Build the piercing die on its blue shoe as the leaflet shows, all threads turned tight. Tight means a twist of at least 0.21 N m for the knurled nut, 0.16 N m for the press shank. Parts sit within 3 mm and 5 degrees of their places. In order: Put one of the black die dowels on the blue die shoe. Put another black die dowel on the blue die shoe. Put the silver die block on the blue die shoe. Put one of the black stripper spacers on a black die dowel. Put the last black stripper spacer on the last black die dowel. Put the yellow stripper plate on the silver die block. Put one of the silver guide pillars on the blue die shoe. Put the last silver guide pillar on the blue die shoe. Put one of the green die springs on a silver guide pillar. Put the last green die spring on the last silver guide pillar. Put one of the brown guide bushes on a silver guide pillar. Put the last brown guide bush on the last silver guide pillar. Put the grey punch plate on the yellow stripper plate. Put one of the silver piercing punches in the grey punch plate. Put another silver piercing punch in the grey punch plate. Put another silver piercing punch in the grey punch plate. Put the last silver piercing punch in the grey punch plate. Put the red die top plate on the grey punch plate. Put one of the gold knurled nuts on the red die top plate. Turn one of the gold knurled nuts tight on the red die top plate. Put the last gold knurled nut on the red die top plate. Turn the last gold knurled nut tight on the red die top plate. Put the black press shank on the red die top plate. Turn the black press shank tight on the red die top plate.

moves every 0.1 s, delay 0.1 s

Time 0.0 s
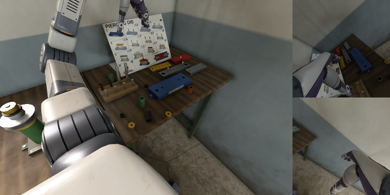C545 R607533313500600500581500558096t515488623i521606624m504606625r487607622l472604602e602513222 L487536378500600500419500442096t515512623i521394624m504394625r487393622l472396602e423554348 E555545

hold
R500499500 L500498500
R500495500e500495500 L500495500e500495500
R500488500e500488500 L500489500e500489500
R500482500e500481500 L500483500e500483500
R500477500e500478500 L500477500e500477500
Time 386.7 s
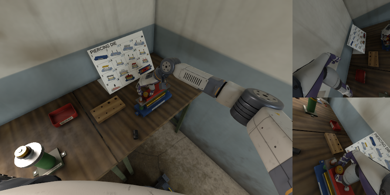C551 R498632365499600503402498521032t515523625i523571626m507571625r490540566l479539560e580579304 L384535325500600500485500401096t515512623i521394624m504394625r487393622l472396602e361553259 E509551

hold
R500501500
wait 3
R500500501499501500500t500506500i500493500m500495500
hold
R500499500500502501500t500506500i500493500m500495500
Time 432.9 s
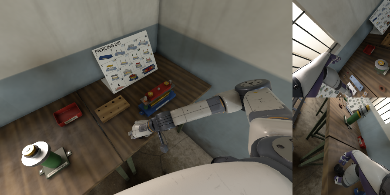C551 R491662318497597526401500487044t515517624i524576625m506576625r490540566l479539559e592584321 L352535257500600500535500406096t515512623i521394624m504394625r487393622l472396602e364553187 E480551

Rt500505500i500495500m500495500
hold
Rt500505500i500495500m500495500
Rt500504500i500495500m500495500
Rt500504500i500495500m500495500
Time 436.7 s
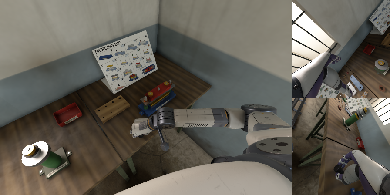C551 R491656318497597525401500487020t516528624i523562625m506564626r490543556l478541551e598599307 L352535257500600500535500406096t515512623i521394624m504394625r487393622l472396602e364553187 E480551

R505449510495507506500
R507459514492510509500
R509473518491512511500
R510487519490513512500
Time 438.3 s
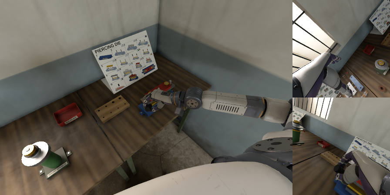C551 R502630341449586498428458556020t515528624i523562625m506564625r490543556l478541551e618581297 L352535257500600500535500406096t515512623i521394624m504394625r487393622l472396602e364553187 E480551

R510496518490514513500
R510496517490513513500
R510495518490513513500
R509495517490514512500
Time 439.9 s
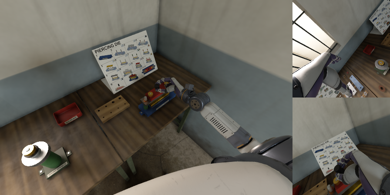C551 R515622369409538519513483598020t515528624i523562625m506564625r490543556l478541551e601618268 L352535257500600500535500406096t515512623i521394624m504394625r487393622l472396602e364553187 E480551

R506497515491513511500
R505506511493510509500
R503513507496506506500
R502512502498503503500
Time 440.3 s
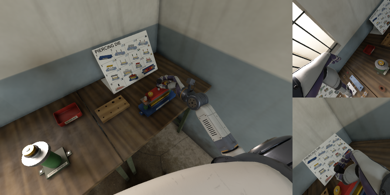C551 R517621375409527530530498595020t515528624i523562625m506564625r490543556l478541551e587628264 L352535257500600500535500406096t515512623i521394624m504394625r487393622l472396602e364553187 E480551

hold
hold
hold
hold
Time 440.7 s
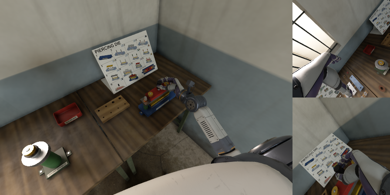C551 R518624376409526532533501594020t515528624i523562625m506564625r490543556l478541551e585629262 L352535257500600500535500406096t515512623i521394624m504394625r487393622l472396602e364553187 E480551

hold
R500500501
R501500502498500499500
R502502502
R501503501
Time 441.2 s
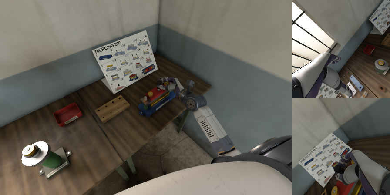C551 R518624376409527531533502594020t515528624i523562625m506564625r490543556l478541551e585629263 L352535257500600500535500406096t515512623i521394624m504394625r487393622l472396602e364553187 E480551

R501506500
R500506500
R500507500
R500505500
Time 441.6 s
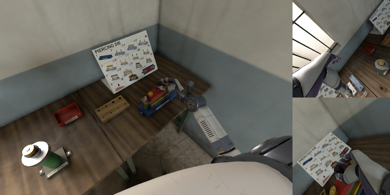C551 R518627376409527531533502594020t515528624i523562625m506564625r490543556l478541551e585629263 L352535257500600500535500406096t515512623i521394624m504394625r487393622l472396602e364553187 E480551

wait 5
R501500499
hold
hold
hold
Rt501508498i500497499m500496499
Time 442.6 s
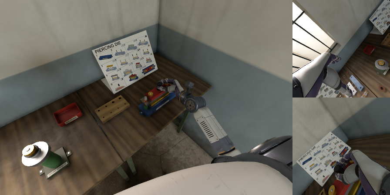C551 R518628376409527531533502594021t515528624i524563625m506564626r490543556l478541551e586629263 L352535257500600500535500406096t515512623i521394624m504394625r487393622l472396602e364553187 E480551

Rt500499500i500499500m500499500
Rt500498500i500502500m500502500
Rt500496500i500504500m500504500
R500499500t500491500i500512500m500511500r500499502l500499502
Rt500493500i500510500m500509500r500497503l501497503
Rr500498506l500498505
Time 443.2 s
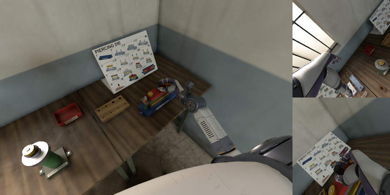C551 R519627376409527531533502594036t515521625i524571626m506572626r490542557l478541552e586629263 L352535257500600500535500406096t515512623i521394624m504394625r487393622l472396602e364553187 E480551

Rt500499500r500499504
Rl500500502
Rr500500502l501500502
Rt500501500r500500502
Rr500500502l501500502
R500500500501497500500r500500502l500500502
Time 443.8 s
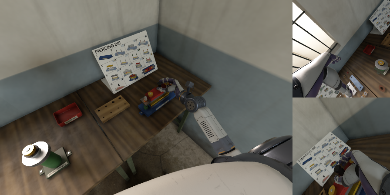C551 R518627376409527531533502594041t515519625i524575626m506575626r490540563l479539557e586629263 L352535257500600500535500406096t515512623i521394624m504394625r487393622l472396602e364553187 E480551

R500500500504493498500r500500502
R500500501507490496500r500500502
R500500502508489496500
R498499502508488496500
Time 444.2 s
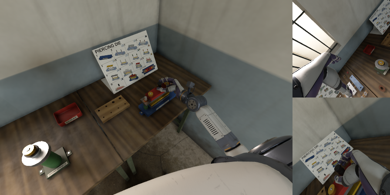C551 R518627376407528526526497597040t515519625i524575626m506575626r490540565l479539559e594623267 L352535257500600500535500406096t515512623i521394624m504394625r487393622l472396602e364553187 E480551

R496499501507489496500
R501501501505491496500
R505502502504494497500
R507501502504494497500
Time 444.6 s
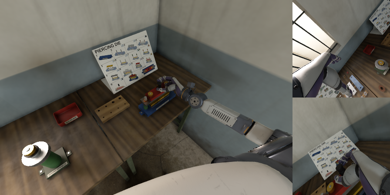C551 R516627376406530515511487598040t515519625i524575626m506575626r490540566l479539559e612601285 L352535257500600500535500406096t515512623i521394624m504394625r487393622l472396602e364553187 E480551

R501501499504493498500
R499499500506491497500
R499500501509487496500
R499499502511484494500
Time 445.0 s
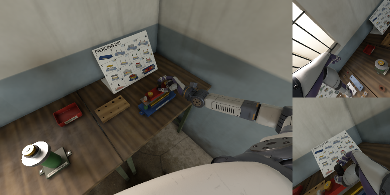C551 R518628376406533509502480598040t515519625i524575626m506575626r490540566l479539559e616586296 L352535257500600500535500406096t515512623i521394624m504394625r487393622l472396602e364553187 E480551

R499500502511483493500
R499500502511483493500
R499501501511482493500l500501501
R498500501511482494500
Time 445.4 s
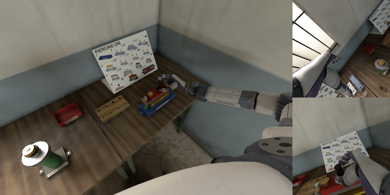C551 R518628377409540495480467592040t515519625i524575626m506575626r490540566l479539559e614579304 L352535257500600500535500406096t515512623i521394624m504394625r487393622l472396602e364553187 E480551

R498500501511483494500
R498500501511483494500
R498500501511483493500
R499499502511483493500
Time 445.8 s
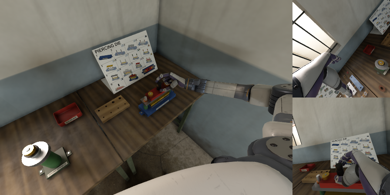C551 R518628376415549481457456579040t515519625i524575626m506575626r490540566l479539560e609577310 L352535257500600500535500406096t515512623i521394624m504394625r487393622l472396602e364553187 E480551

R498499502512483494500
R499499502512483494500
R498500501511483494500
R498499501511483494500
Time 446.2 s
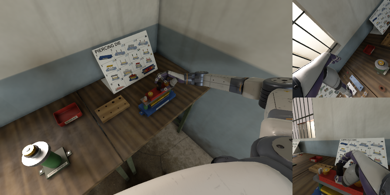C551 R518628377425560471437450560040t515519625i524575626m506575626r490540566l479539560e604576316 L352535257500600500535500406096t515512623i521394624m504394625r487393622l472396602e364553187 E480551

R498499500511483494500
R498499500512483494500
R498499500512483493500
R497499500512483493500
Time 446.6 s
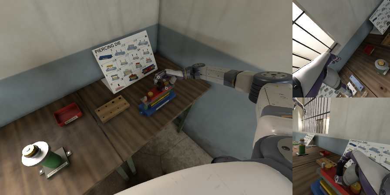C551 R518628377438570466422449536040t515519625i524575626m506575626r490540566l479539560e598575321 L352535257500600500535500406096t515512623i521394624m504394625r487393622l472396602e364553187 E480551

R497499500511483494500
R498500501511483494500
R498500500511483494500
R498499500511483493500
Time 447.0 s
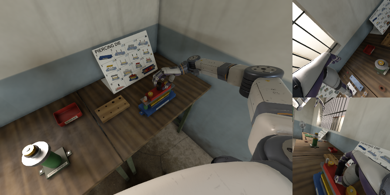C551 R517629377452580465413452509040t515519625i524575626m506575626r490540566l479539560e591573326 L352535257500600500535500406096t515512623i521394624m504394625r487393622l472396602e364553187 E480551

R498499499511483493500
R498499499511483493500
R497500499512483494500
R497500499512483494500
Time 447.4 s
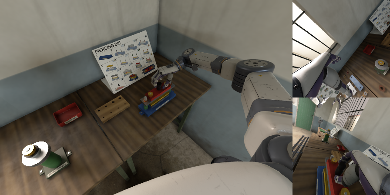C551 R517629376467589468410460482040t515519625i524575626m506575626r490540566l479539560e585570330 L352535257500600500535500406096t515512623i521394624m504394625r487393622l472396602e364553187 E480551

R498500499511483494500
R499500499511483493500
R498500499511483494500
R498500499512483494500
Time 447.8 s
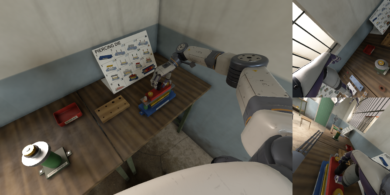C551 R517629376481595477414472457040t515519625i524575626m506575626r490540566l479539560e580567333 L352535257500600500535500406096t515512623i521394624m504394625r487393622l472396602e364553187 E480551

R498500498511483494500
R498499499511483493500
R498500499511484493500
R498500499510485494500
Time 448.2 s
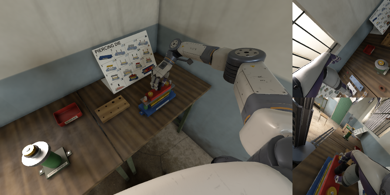C551 R517629376493599489425487435040t515519625i524575626m506575626r490540566l479539560e576563335 L352535257500600500535500406096t515512623i521394624m504394625r487393622l472396602e364553187 E480551

R499501498508488496500
R500500499505492497500
Re498493501
R500500500
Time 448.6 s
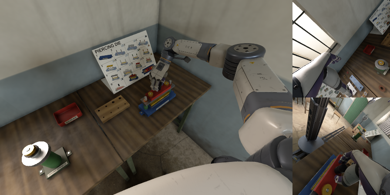C551 R517630376500600499436500423040t515519625i524575626m506575626r490540566l479539560e575560335 L352535257500600500535500406096t515512623i521394624m504394625r487393622l472396602e364553187 E480551

hold
hold
hold
R500498500t500499500
R500486500t500498500i500501500m500501500
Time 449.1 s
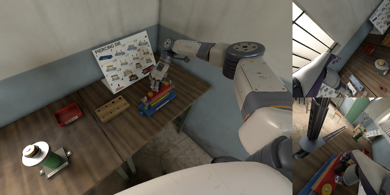C551 R517630376500600500437500423040t515519625i524575626m506575626r490540566l479539560e574560336 L352535257500600500535500406096t515512623i521394624m504394625r487393622l472396602e364553187 E480551

R500473500
R500459500t500499500
R500453500
R500457500
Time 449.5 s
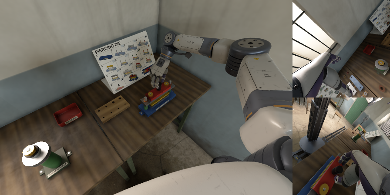C551 R517621376500600500437500423043t515518625i524575626m506576626r490540566l479539560e576556335 L352535257500600500535500406096t515512623i521394624m504394625r487393622l472396602e364553187 E480551

R500467499500500500500
R500481500
hold
hold
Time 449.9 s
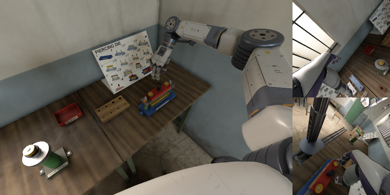C551 R517608376500600500437500423043t515518625i524575626m506576626r490540566l479539560e578550335 L352535257500600500535500406096t515512623i521394624m504394625r487393622l472396602e364553187 E480551

hold
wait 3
R499500500
R498500500500499502500
R496501500501498504500
